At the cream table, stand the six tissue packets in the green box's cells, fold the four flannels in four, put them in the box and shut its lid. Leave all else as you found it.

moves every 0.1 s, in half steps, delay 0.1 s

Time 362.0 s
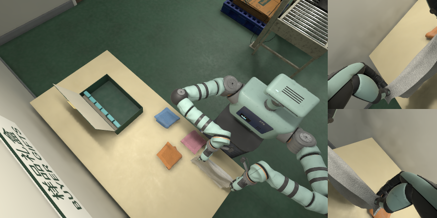C566 R571756292512598513433518428000t512534603i516547605m503546603e532713359 L607756258512599512567483572000t512465603i515452604m504453604e683699234

hold
hold
hold
hold
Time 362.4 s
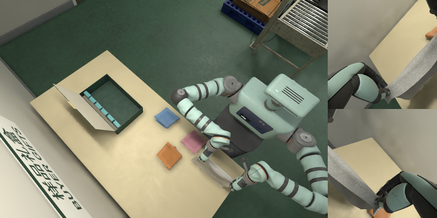C566 R571756291512598514433518428000t512534603i516547605m503546603e532713359 L606756258512599513567483572000t512465603i515452604m504453604e683699234

hold
hold
hold
hold
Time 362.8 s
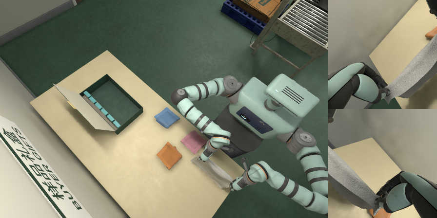C566 R570756291512598514433518428000t512534603i516547605m503546603e532713359 L606756258512599513567483572000t512465603i515452604m504453604e683699234

hold
hold
hold
hold
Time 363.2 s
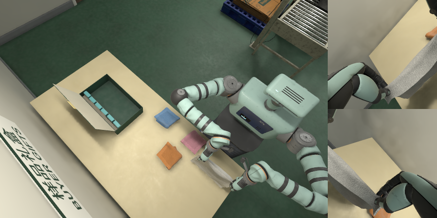C566 R571756291512598514433518428000t512534603i516547605m503546603e532713359 L606756258512599513567483572000t512465603i515452604m504453604e683699234

hold
hold
hold
hold
hold
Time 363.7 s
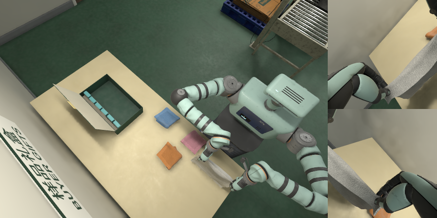C566 R571756291512598514433518428000t512534603i516547605m503546603e532713359 L606756258512599513567483572000t512465603i515452604m504453604e683699234

hold
hold
hold
hold
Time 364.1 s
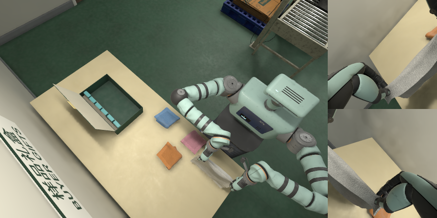C566 R571756291512598514433518428000t512534603i516547605m503546603e532713359 L606756258512599513567483572000t512465603i515452604m504453604e683699234

hold
hold
hold
hold
R500502500 L500502500502500498500
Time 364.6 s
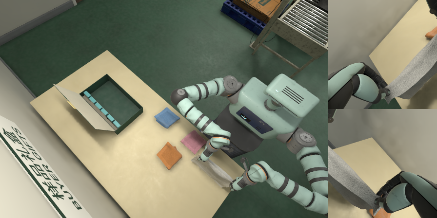C566 R571756291512598514433518428000t512534603i516547605m503546603e532713359 L606756258512599513567483572000t512465603i515452604m504453604e683699234

R498508500500500498500 L498510500
R496516497502500498500 L496516497502500498500
R495520495502500498500 L495520495502500498500
R493520493502500498500 L493520493502500498500
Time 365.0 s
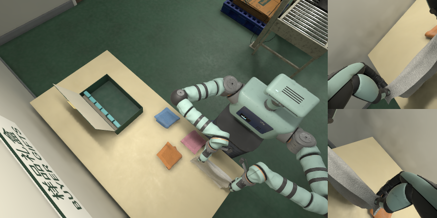C566 R570759291513598514433519428000t512534603i516547605m503546603e532715359 L606759258513598514567481572000t512465603i515452604m504453604e682700234

R491518492502500498500 L492518490502500498500
R490514490 L490514488
R487512485 L487510485
R487510485 L487510485
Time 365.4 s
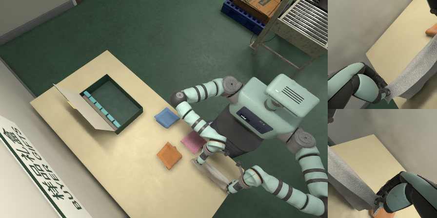C566 R568763289514598516433521429000t512534603i516547605m503546603e532719358 L604763255514598516567479571000t512465603i515452604m504453604e680704233

R487510485 L485512485
R485512485 L485512485
R485514485 L485512485498500502500
R485514483498500502500 L485514483
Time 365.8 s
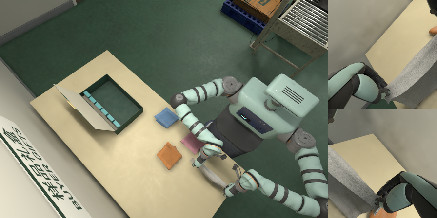C566 R564766285514598516433521429000t512534603i516547605m503546603e532722357 L600767252514598516567479571000t512465603i515452604m504453604e678707233

R485516483496500501500e503530494 L485516483498500502500
R483518483e503532494 L485516483497500504500
R485518483497500504500 L485518483
R485518483497500504500 L483518484496500501500
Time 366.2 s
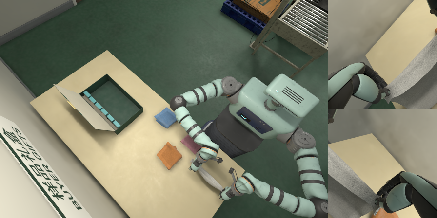C566 R560771280514598515433520428000t512534603i516547605m503546603e533728356 L596771247513598514567481572000t512465603i515452604m504453604e676710232

R485518485495500503500 L483520484495500503500
R485522485495500503500 L485522483
R485524485497500504500 L487524485497500504500
R485526485497500504500 L485526485495500505500
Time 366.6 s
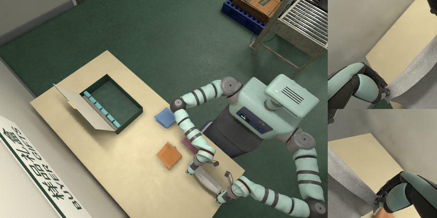C566 R556776276511599512433517428000t512534603i516547605m503546603e534732355 L592776243512599512567483572000t512465603i515452604m504453604e674714232

R485526485495500503500 L485524483
R487524483495500503500 L485524485497500504500
R487526485495500503500 L485524485495500503500
R485526485495500503500 L487526485495500503500
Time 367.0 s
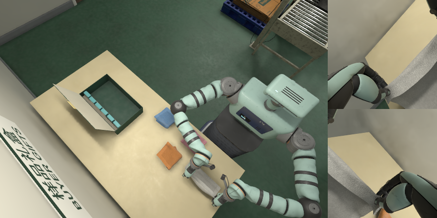C566 R553782272509599510433514427000t512535603i516547605m503546603e535737354 L588782239509599510568487572000t512465603i515452604m504453604e671719232

R485526485495500503500 L487526483495500505500
R485524485495500505500 L485524483
R487522485 L485524485497500504500
R490520488497500504500 L488520488497500504500
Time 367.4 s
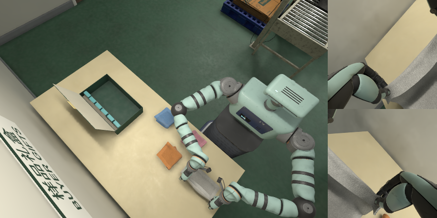C566 R549788268506600507432509427000t512535603i516547605m503546603e536742353 L585789235507600507568490573000t512465603i515452604m504453604e669724232

R491514492 L493512493495500503500
R496504497 L496504497
hold
hold
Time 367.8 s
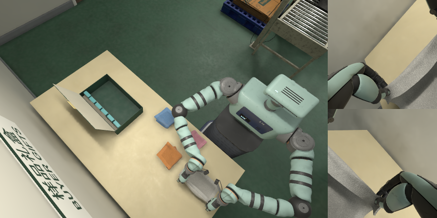C566 R547792266505600506432508427000t512535603i516547605m503546603e537744352 L582792233505600505568493573000t512465603i515452604m504453604e668727233

hold
hold
hold
R505498507 L507498507
R510500512 L512500514502500498500
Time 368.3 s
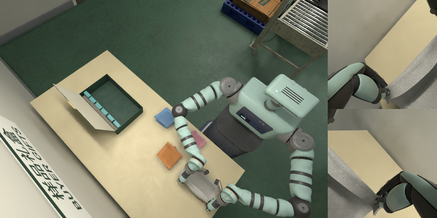C566 R547792266505600506432508427000t512535603i516547605m503546603e537744352 L583792233505600505568493573000t512465603i515452604m504453604e668727233

R515502519500500498500 L515502519
R518504522503500496500 L518504522502500498500
R520508522 L520506524503500496500
R520510522502500498500 L518510522
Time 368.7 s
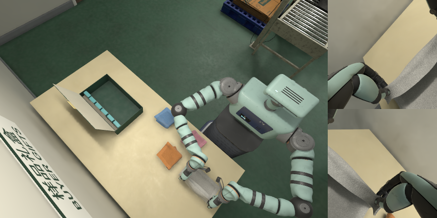C566 R551794270506600507432509427000t512535603i516547605m503546603e536745355 L587794237506600507568491573000t512465603i515452604m504453604e670728232

R518510522503500496500 L518512522502500498500
R518510522503500496500 L520512522503500496500
R518512522505500497500 L518512522503500496500
R518514522 L517512519505500497500
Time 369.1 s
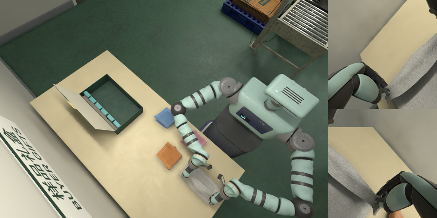C566 R554797274508599509433512427000t512535603i516547605m503546603e536746356 L590797241508599508568488573000t512465603i515452604m504453604e671729232

R517514519502500498500 L517512519
R515514517503500496500 L517514519502500498500
R515514517 L517514517502500498500
R517514517502500498500 L515514517503500496500
